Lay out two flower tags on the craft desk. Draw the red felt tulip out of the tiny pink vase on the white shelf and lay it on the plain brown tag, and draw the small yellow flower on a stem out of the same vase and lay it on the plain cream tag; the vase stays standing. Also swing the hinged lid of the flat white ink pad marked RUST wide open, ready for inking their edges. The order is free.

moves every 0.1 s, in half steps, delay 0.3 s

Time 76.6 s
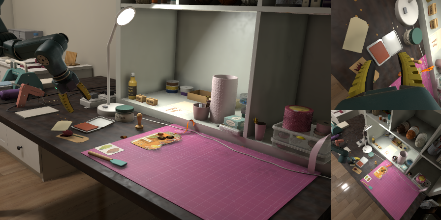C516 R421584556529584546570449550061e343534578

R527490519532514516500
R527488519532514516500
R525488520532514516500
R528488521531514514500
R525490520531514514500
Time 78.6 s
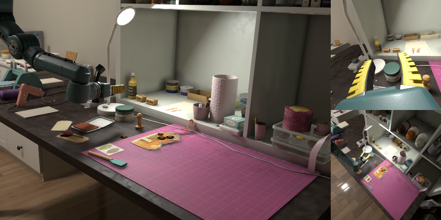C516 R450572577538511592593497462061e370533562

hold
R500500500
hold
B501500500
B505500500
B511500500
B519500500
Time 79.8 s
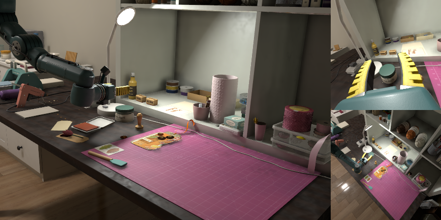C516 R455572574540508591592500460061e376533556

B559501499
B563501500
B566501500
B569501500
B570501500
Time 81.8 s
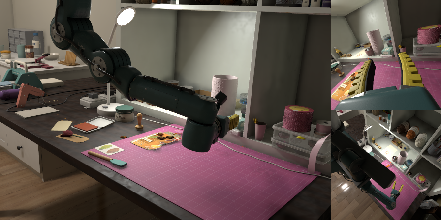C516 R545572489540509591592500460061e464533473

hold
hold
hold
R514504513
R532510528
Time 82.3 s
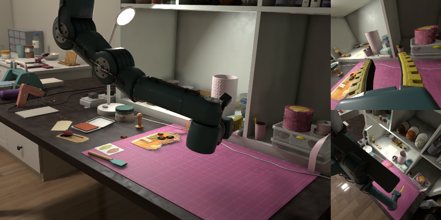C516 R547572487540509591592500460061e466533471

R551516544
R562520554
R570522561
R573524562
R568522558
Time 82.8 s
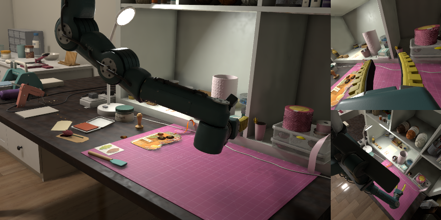C516 R553574493540508591592500460061e471533471

R557518550
R542514536
R527510523
R515506510
hold
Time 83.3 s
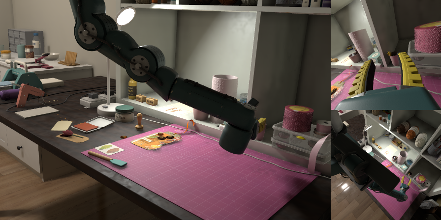C516 R571580509539508592592500461061e488531472

hold
hold
R507502512500500500473
R512502525
R515502530
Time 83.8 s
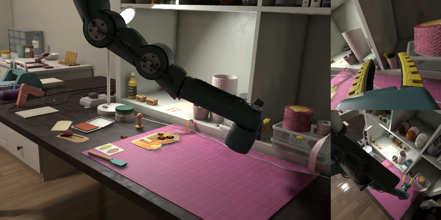C516 R575581512540508591592500460061e493529473

R513504527
R513502527
R513502527
R512504528
R512502525
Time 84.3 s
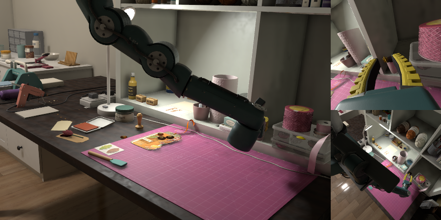C516 R578582518540508591592500460035e497528475

R507502517
hold
hold
R501500497500500500475
hold
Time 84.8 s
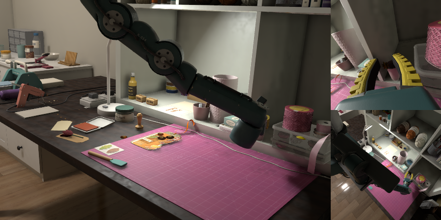C516 R581583524540508591592500460035e500527478

R500498500
hold
hold
R500500500500500500497
hold
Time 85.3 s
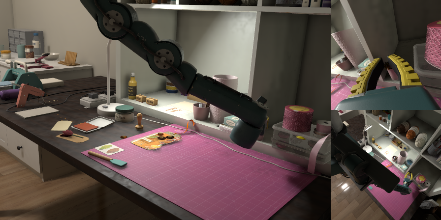C516 R580582524540508591592500460013e500527478

hold
hold
hold
hold
hold
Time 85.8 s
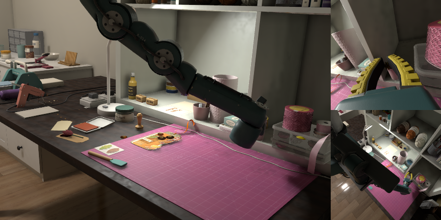C516 R580582524540508591592500460011e500527478

R498484497
R494468494e452524505
R491458492
R486454492
R491450489500500500500
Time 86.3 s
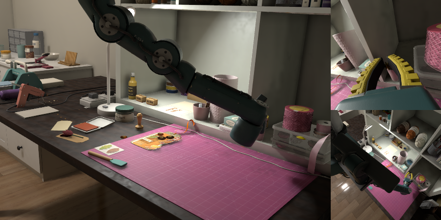C516 R580580524540508591592500460011e499527478

R488452491
R492458493
R493466495
R496480498
hold
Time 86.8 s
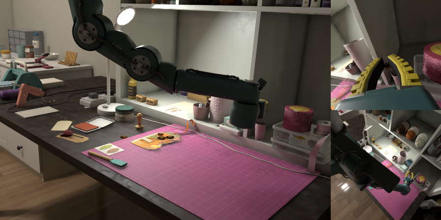C516 R577567521540509591592500460011e486532479

hold
hold
R500500500500500500497
hold
hold
hold
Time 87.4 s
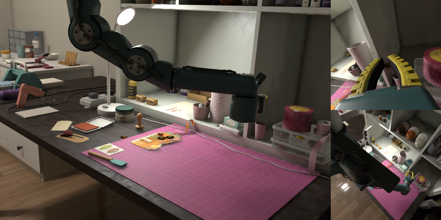C516 R577564521540509591592500460011e483532479

hold
hold
hold
hold
R484500484
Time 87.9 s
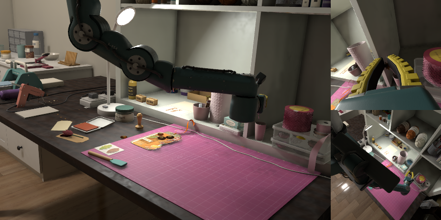C516 R577564521540509591592500460009e483532479

R465500463
R446504443494500501500
R438506437488498503500
R437510439478496506500
R443514450469494511500
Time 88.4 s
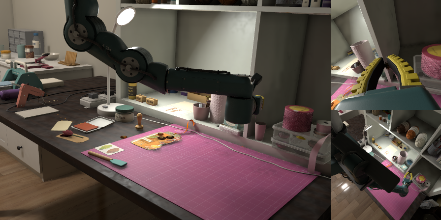C516 R573564517540509591592500460009e479533478

R454514460465494511500
R458514464465494511500
R461514469463494512500
R464514470463492512500
R465514472463492512500
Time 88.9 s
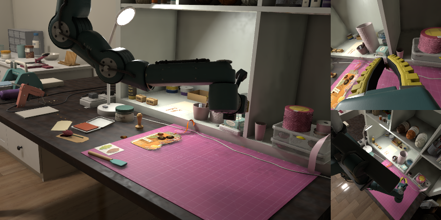C516 R557567502536532588593497463009e466534478

R464514470462494510500
R464514470464494509500
R465514472465494511500
R465514472463494512500
R464514470463494512500
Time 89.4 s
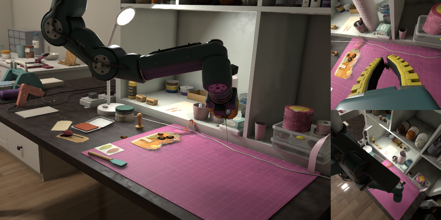C516 R546571492526566571595495470009e461533480

R466514469463494512500
R464514470462494510500
R464514470462494510500
R464514470463496512500
R466512469463496512500
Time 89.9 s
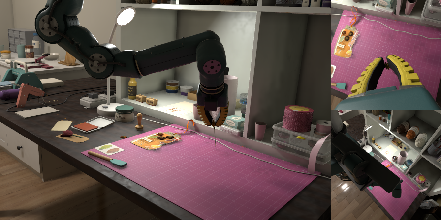C516 R536574484515588545597495476009e457532483

R464512470463494512500
R464512470463494512500
R464514470463494512500
R464512470465494511500
R468510472468496509500
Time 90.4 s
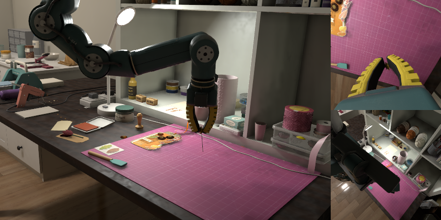C516 R527577476506598517598498481009e452533485

R475510477473498506500
R481508483480498505500
R487504489487498505500
R493502492493498504500
R498500497497498502500
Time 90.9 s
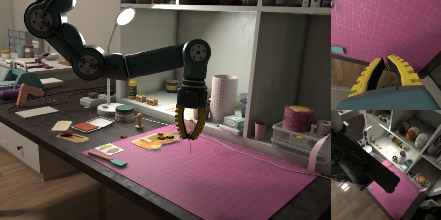C516 R518581468496599484599501485008e447534486

hold
hold
hold
B498500500
B493500500
B487500500
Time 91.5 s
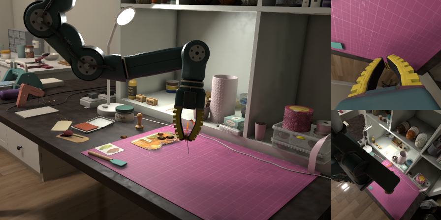C516 R517581467494598479599503487009e446534486

B480500500
B473500500
B467499500
B461499499
B455500499
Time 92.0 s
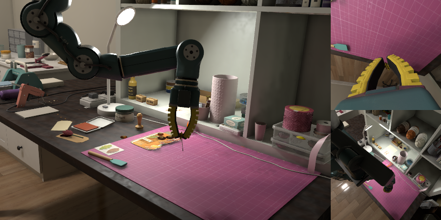C516 R512581471494598479599503487009e443534489

B450499500
B446498500
B442499499
B438500499
B434499500
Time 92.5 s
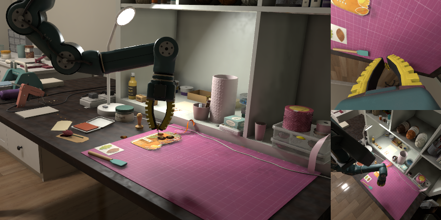C516 R494581488494598479599503487009e426534505

B432498500
B430498499
R501500502 B429499499
B428499500
B429498500
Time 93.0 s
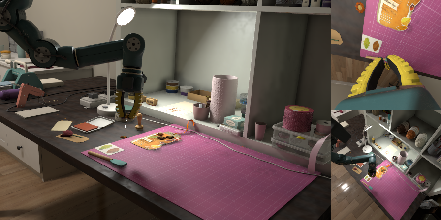C516 R468581512494598479599503486009e401534529

B430498499
B431499499
B433499499
B436498500
B439498500
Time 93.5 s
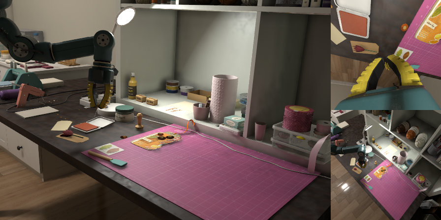C516 R440581539494598479599503486009e373534556

B443499499
B448499499
B453499500
B458499500
B464499500
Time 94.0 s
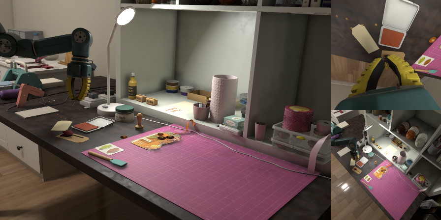C516 R415581562494598479599503486009e347534580

B470499500
B476499500
B483500499
B490500500
hold
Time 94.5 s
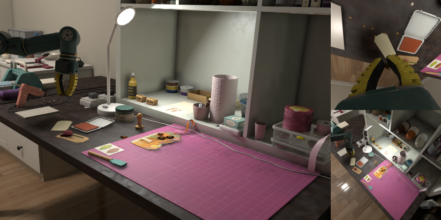C516 R400581576494598479599503486008e331534595

hold
hold
hold
hold
R500522500
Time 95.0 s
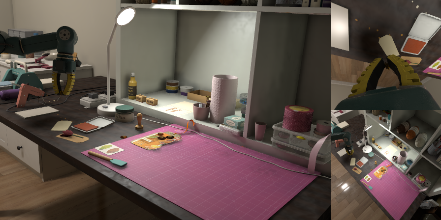C516 R398581579494598479599503486008e328534598

R503548501
R503570501
R505582501500498500500
R503580501
R503566501
R500546500
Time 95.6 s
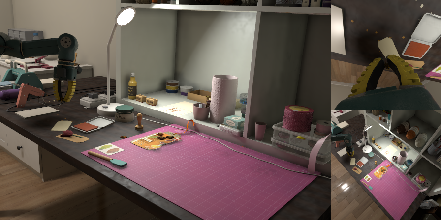C516 R398590579494598479599503486008e328536598

R500528500
R500520500
R500518500
R500512500
hold
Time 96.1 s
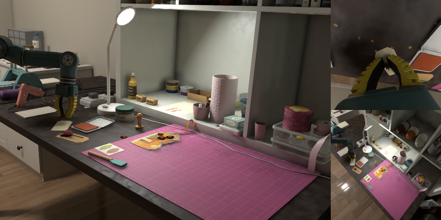C516 R399606579493598479599504486008e329539598

hold
hold
R500500500499500498522
R500498500
hold
hold
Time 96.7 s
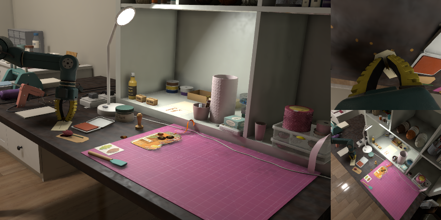C516 R399609579494598479599503487008e329540598

hold
hold
hold
hold
R500498500
R500496500
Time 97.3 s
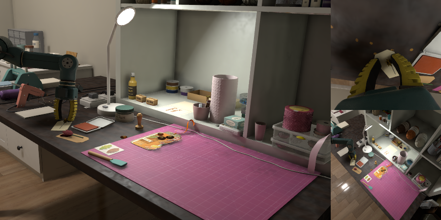C516 R399608579495598479599502487031e329540598

R501486502
R501472502
R501454502500500500540
R498438501501500502540
R501424502501500502540
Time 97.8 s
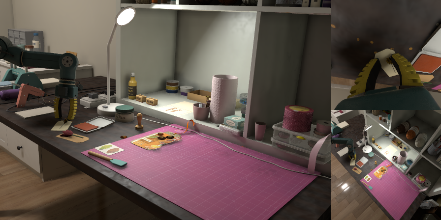C516 R399606579495598479599502487031e329539598

R503416501500500500540
R501418502500500500534
R501428502
R500444500499500503500
R500460500
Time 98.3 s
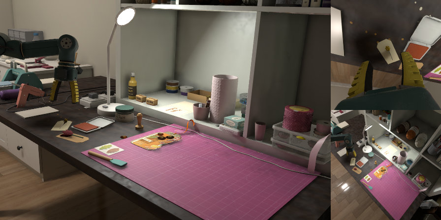C516 R399587579496598479599502487078e328536598

R500476500
hold
R500498500
hold
hold
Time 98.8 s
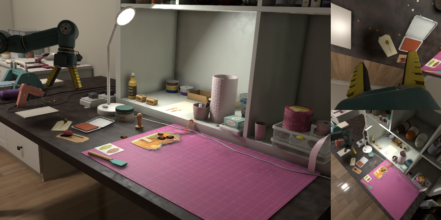C516 R399575580495598479599503487092e329534598

hold
hold
hold
hold
hold
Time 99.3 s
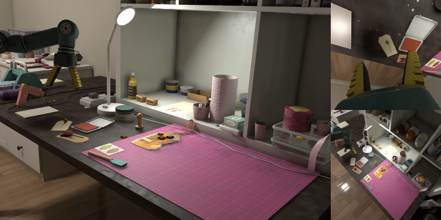C516 R399575580494598479599503487092e330534598

hold
hold
hold
hold
hold
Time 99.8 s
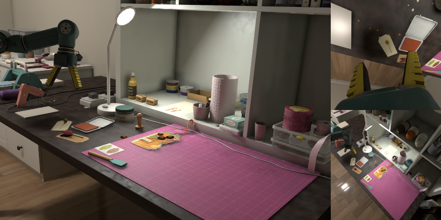C516 R399575580494598479599503487092e330534598

done
